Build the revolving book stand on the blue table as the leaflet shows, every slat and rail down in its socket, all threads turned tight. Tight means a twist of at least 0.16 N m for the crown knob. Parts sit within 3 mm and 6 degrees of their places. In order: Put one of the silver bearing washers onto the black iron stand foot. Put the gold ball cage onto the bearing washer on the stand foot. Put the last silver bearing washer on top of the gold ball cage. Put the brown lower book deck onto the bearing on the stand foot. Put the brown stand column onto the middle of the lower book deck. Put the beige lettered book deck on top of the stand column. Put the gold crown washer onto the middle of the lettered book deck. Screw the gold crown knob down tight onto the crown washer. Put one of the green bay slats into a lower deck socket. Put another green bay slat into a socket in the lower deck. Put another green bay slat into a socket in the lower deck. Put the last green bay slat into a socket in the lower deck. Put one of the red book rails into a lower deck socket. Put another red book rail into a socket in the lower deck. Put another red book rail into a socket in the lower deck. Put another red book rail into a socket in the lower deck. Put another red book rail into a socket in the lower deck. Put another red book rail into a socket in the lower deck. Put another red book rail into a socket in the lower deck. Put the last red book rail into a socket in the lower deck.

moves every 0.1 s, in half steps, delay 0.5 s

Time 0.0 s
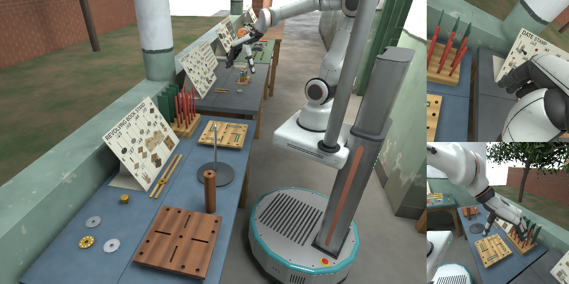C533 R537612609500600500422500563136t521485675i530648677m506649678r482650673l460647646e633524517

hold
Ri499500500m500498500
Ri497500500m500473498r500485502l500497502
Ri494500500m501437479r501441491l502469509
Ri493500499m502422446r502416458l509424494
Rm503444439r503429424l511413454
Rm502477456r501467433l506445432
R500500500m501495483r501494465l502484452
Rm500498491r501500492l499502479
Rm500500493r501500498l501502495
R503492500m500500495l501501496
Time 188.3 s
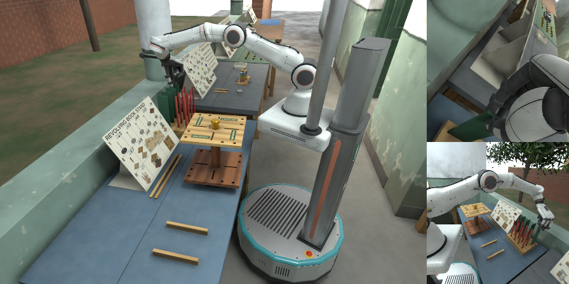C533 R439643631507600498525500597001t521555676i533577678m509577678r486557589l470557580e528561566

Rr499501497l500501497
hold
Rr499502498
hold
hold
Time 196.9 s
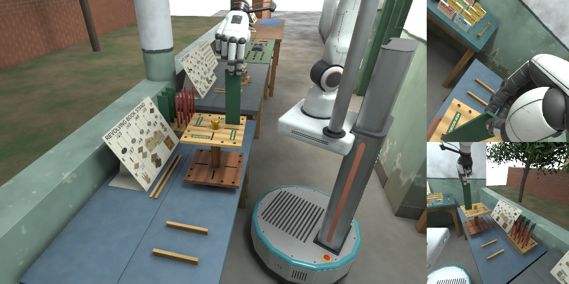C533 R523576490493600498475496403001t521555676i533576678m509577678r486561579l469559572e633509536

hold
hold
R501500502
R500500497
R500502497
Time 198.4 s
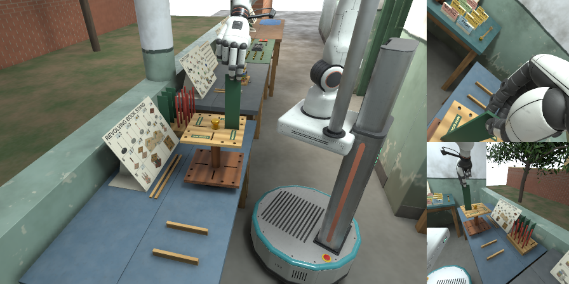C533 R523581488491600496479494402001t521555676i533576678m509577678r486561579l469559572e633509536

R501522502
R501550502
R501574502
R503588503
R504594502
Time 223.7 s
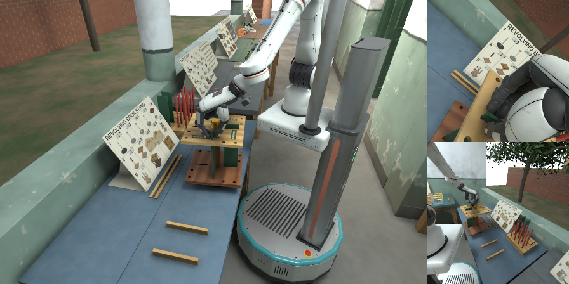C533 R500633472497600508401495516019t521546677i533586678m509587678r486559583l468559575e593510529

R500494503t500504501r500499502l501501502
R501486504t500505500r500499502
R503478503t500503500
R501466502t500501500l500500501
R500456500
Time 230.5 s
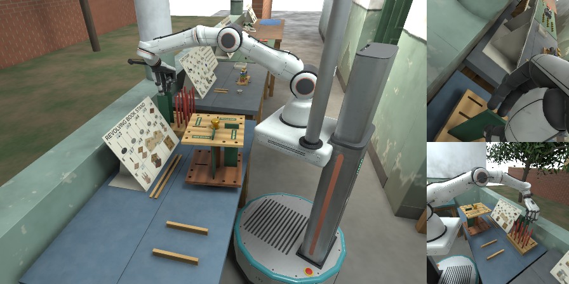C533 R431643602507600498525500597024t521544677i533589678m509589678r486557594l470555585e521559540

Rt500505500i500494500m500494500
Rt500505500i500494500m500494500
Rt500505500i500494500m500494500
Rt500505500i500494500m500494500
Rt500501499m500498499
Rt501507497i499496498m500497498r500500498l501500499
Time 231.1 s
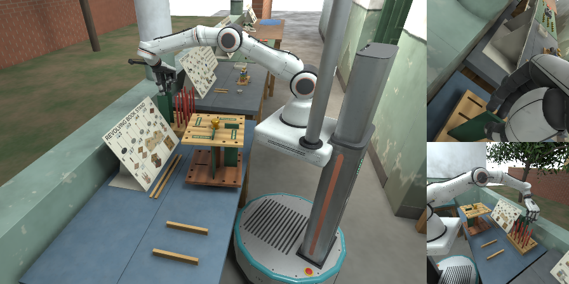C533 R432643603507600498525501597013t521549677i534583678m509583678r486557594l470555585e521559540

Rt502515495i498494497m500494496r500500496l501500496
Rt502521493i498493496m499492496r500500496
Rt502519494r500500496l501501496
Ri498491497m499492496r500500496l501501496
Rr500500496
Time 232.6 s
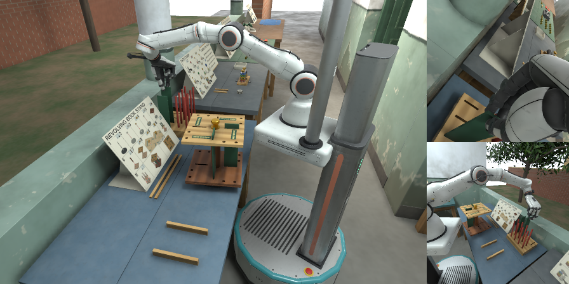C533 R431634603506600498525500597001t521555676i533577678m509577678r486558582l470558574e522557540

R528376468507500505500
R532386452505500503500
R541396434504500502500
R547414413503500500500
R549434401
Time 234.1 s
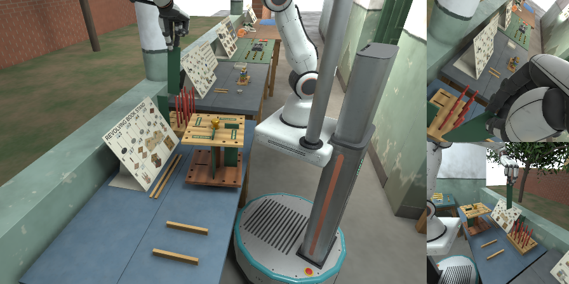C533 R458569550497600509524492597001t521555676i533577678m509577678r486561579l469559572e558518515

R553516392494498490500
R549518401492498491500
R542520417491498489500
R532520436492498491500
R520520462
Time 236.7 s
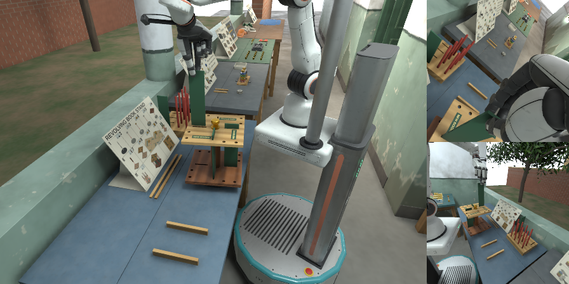C533 R484578493509600503515496599001t521555676i533577678m509577678r486561579l469559572e571514503

R504498505
R504500507
R504502507
hold
R503504503
R503506503
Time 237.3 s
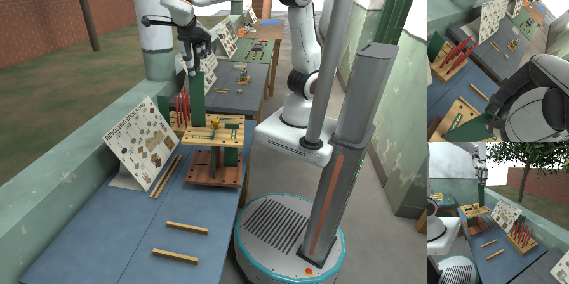C533 R483578493509600503512496599001t521555676i533577678m509577678r486561579l469559572e572514503

R504508502
R504508502
R504510502
R501510502
hold
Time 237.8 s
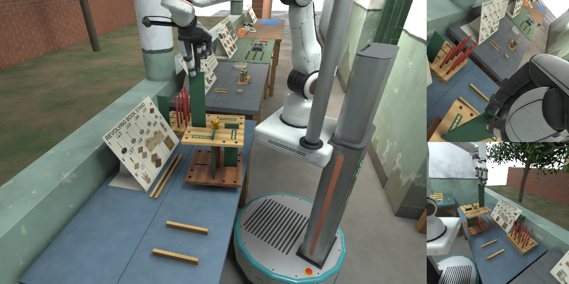C533 R484579494509600503512496599001t521555676i533577678m509577678r486561579l469559572e572513504

hold
hold
R503524503
R503552503
R501574502
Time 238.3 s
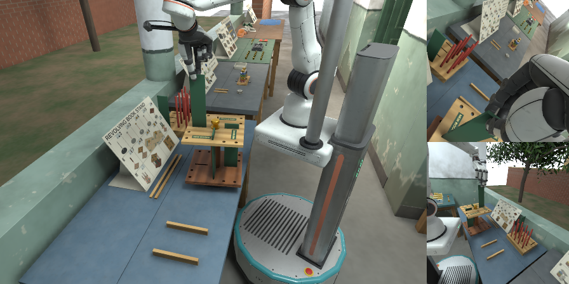C533 R484582494509600503512496599001t521555676i533577678m509577678r486561579l469559572e572513504

R501584502
R504594502
R504594502
R503590503
R503588503
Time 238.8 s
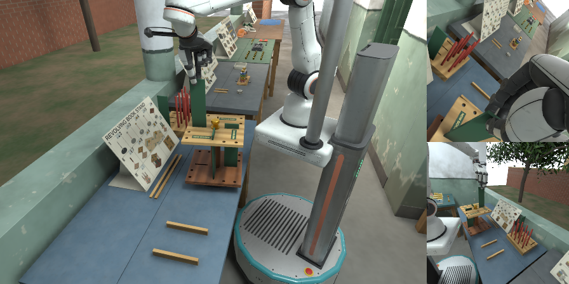C533 R484588495509600503512496599001t521555676i533577678m509577678r486561579l469559572e572514504

R501568502
R501542502
R503520503
hold
hold
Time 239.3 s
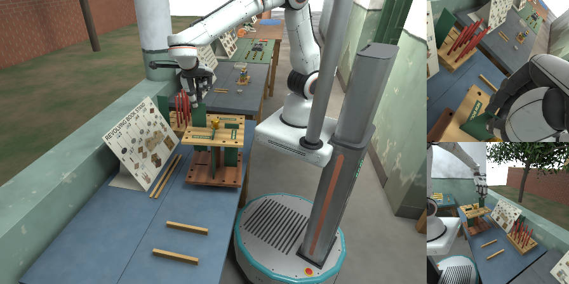C533 R484614495509599503512496599001t521555676i533577678m509577678r486561579l469559572e567516501

hold
hold
R502502499
R502508499
R502510499
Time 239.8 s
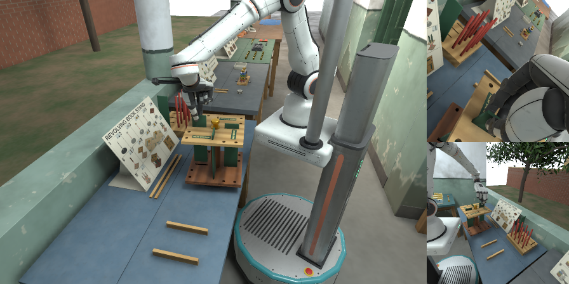C533 R484625495509600503512496599001t521555676i533577678m509577678r486561579l469559572e564517500

R503510500
R501510502
R501510502
R501508502
R501508502
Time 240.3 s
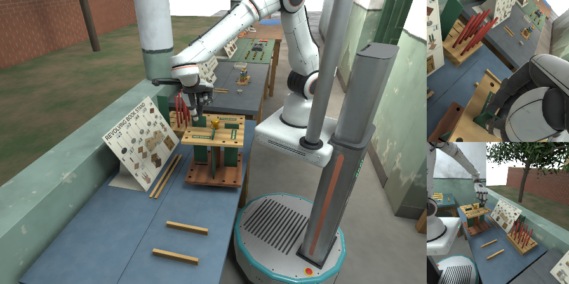C533 R484626495509600503512496599001t521555676i533577678m509577678r486561579l469559572e563517500

R503510503
R504510502
R503510500
R501508502
R501508502
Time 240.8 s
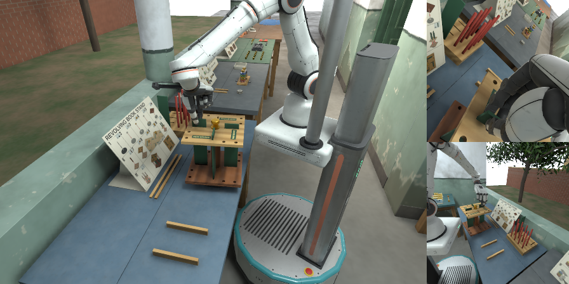C533 R484629494509600503512496599001t521555676i533577678m509577678r486561579l469559572e562518499

R501508502
R503506500
R501498502
hold
hold
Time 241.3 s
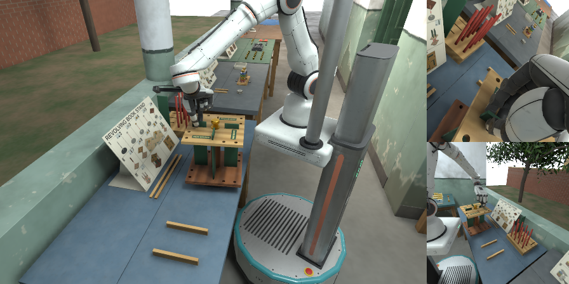C533 R484632495509600503512496599001t521555676i533577678m509577678r486561579l469559572e561519498

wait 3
R502498496500494500500
R502498490500484500500
R503498482500472500500
R504500473500462500500
R507498465500450500500
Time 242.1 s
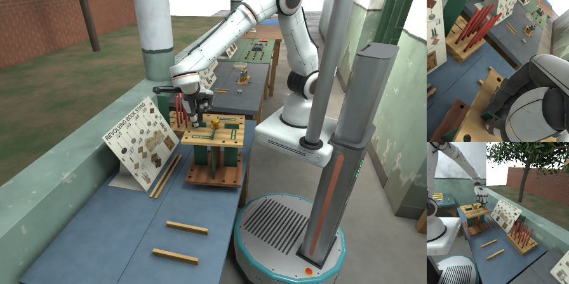C533 R484633495509600503512496599001t521555676i533577678m509577678r486561579l469559572e560519498

R510498460501440502500
R518498456498432501500
R525498455498426501500
R533498459498424501500
R537498463498426501500
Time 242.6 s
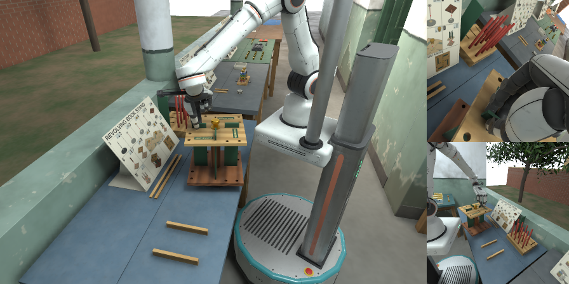C533 R484633491509600505492496600001t521555676i533577678m509577678r486561579l469559572e564517498

R539498469498430501500
R540498476498436501500
R537498485497446500500
R531498490499454498500
R522498495499468498500
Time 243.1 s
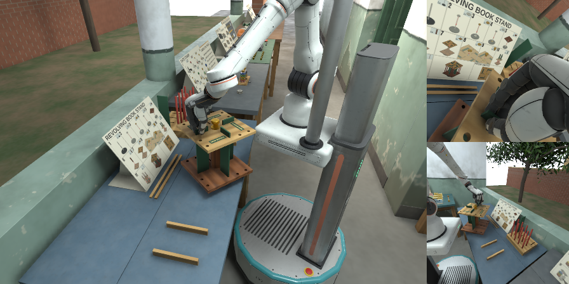C533 R489633479504599509433496574001t521555676i533577678m509577678r486561579l469559572e580512503

R513498500497482500500
R504498502497494500500
R500498503497504500500
R497498503500508500500
R494498502500508500500
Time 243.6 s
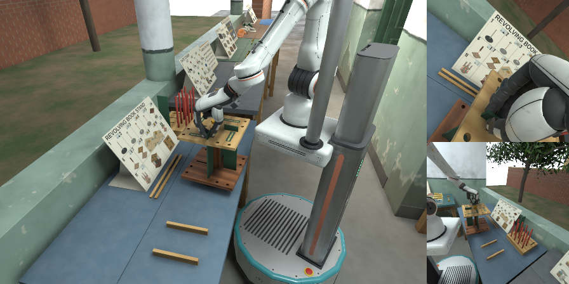C533 R498633473498599510404495527001t521555676i533577678m509577678r486561579l469559572e597509515

hold
hold
hold
Rt500509497i499495498m500496498
Rt500499500i500499500m500499500
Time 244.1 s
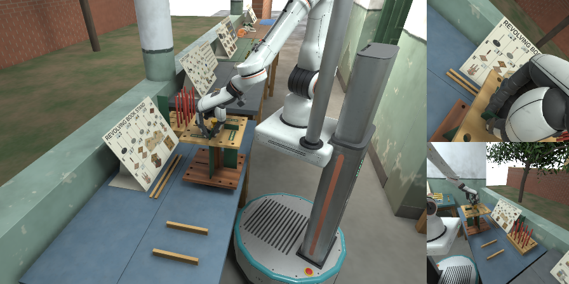C533 R499633472498600509402496522001t521555676i533577678m509577678r486561579l469559572e599509517

Ri500501500m500501500
Rt500499500i500502500m500502500
Rt500499500i500503500m500503500
Rt500498500i500503500m500503500
Rt501491500i500509500m500509500r500498505l501498505
Rt501488500m500509500l500498504
Rt501492500i500507500r500498510l501497508
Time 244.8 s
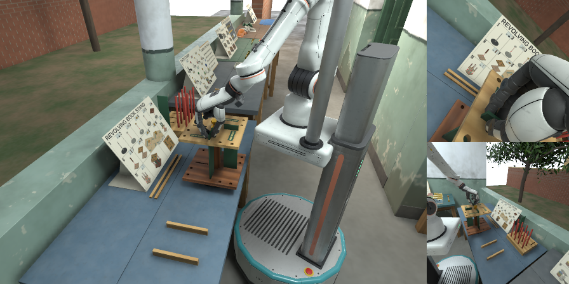C533 R498633473498600509403496524004t521553676i533578678m509578678r486561579l469559572e598509516

Rt500495500r500498507l500499505
Rr500500505
Rr500500503l500500502
Rr500500503l501500502
R503498503t500499501l501500502
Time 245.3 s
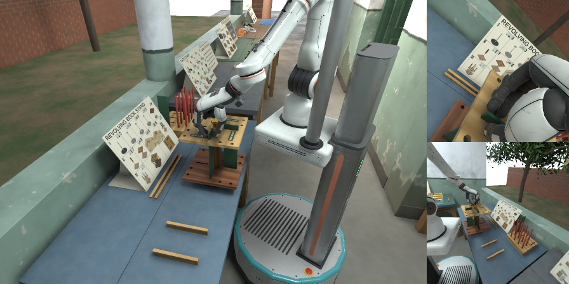C533 R498633472498600509403496524023t521544676i533587678m509588678r486559584l469557576e598509516

R503490503t500500501r500499502l501500503
R501476502
R497460505500502500500t500502500
R493448516502506499500t500502500
R477454541502516499500
R456470572503530497500
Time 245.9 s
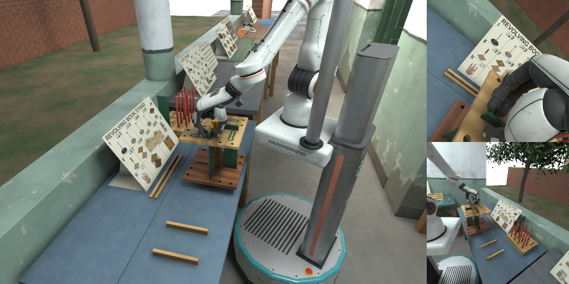C533 R498633473498600509403496524027t521541676i533589678m509589678r486558592l470556582e598509516

R439488599505542496500
R431500611506546498500
R428506613504548499500
R425510616504548499500
R428510616504546499500
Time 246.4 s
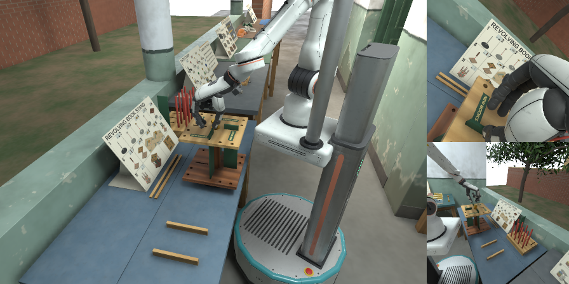C533 R496623477499600510404496529025t521543677i533589678m509589678r486557594l470556584e602509519

R428510616506544500500
R428512616504544502500
R428514616504544502500
R428514616504544502500
R429512615503542503500
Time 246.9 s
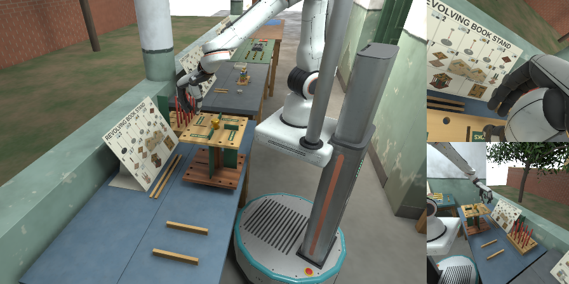C533 R478622505507599510425499566025t522543677i533589678m509589678r486557594l470556584e587510512

R431514616503542503500
R432514618501542504500
R432516612501540504500
R437516608502538506500
R442518604502538506500
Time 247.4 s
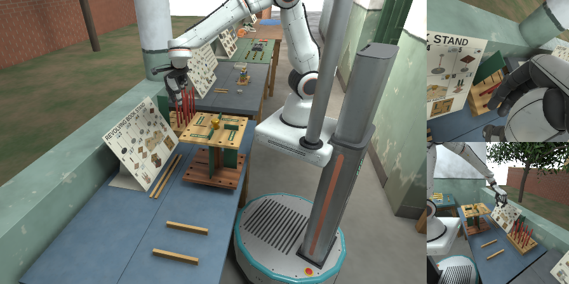C533 R458625536513599506459500591025t521543677i533589678m509589678r486557594l470556584e561517513

R451522594504536507500
R458528583504532507500
R469538563502526506500
R481550540501516504500
R493544519503506503500
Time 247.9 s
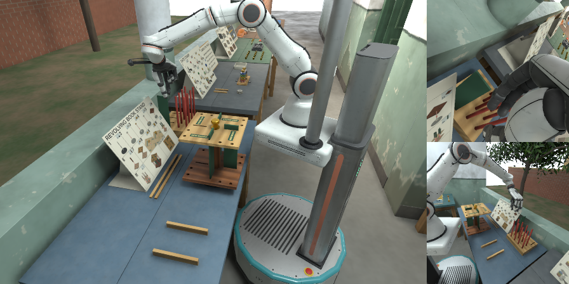C533 R439629567512599500497501600025t521543677i533589678m509589678r486557594l470556584e536534523

R500528506503502503500
R503512500
hold
hold
hold
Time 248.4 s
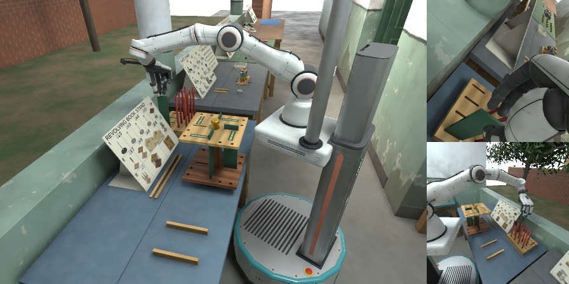C533 R428639586508600497524501597025t522543677i533589678m509589678r486557594l470556584e520558533

hold
hold
R502496499
R503496497
hold
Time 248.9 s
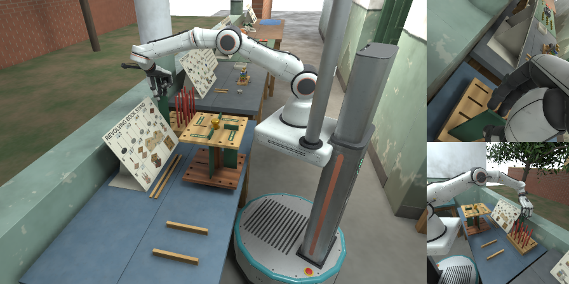C533 R428643587507600498525500597025t522543677i533589678m509589678r486557594l470556584e519559533

hold
hold
R505496506
R506494510
R506494510
R505496509
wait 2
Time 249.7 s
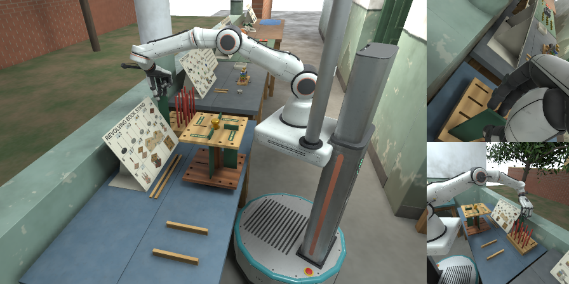C533 R428643587507600498525500597025t522543677i533589678m509589678r486557594l470556584e519559533

hold
R502498496t500506500i500495500m500495500
R501500492
R502500493t500506500i500495500m500495500
Rt500506500i500495500m500495500
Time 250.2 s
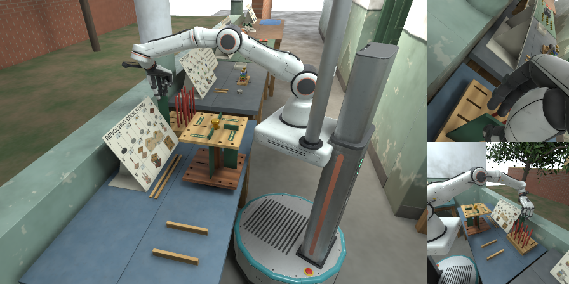C533 R428643589507600498525500597025t522543677i533589678m509589678r486557594l470556584e520559534

Rt500505500i500495500m500495500
Rt500506500i500495500m500495500
R503496500t500506500i500494500m500495500
Rt500503500i500495500m500494500
Rt500504498i500498499m500498499
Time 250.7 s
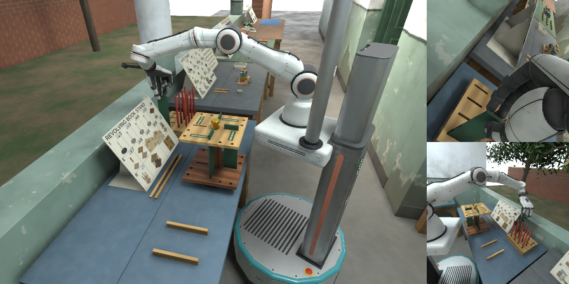C533 R428643588507600498525500597013t522550677i533584678m509584678r486557594l470556584e520559534

Rt501512496i499496498m500496497r500501497l500500498
Rt502520493i498494497m499494496r500500496l501500496
Rt502521493i498491497m499491496r500500496
Rm499491496r500500496l501501496
Ri498490496r499500496l501501496
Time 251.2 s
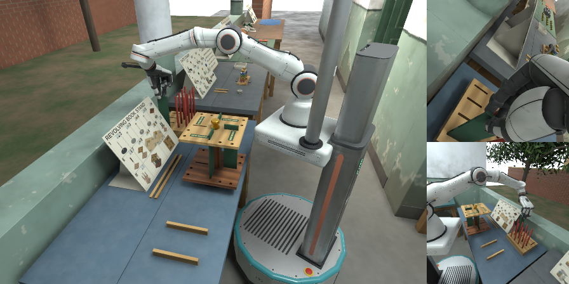C533 R428643588507600498525500597003t522554678i534578679m509578679r486557594l470556584e520559534

R503494500r499500496
R503478500r500501496l500501497
R503460500r500501496l500501497
R504444499
R506434498500500503500r499501497l500501497
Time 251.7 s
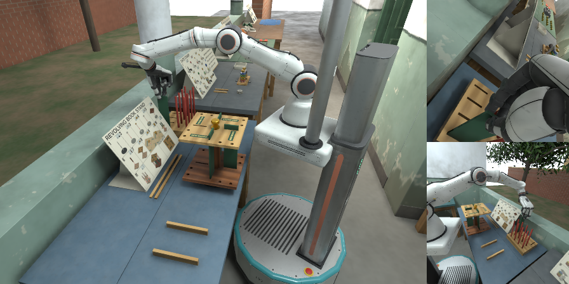C533 R428643588507600498525500597001t522556677i534578678m508578678r486557588l470557579e520559534

R514416491501498504500
R524398479505496506500
R538392465506496508500r500502498l500501499
R548394454508496509500
R555394448508498506500
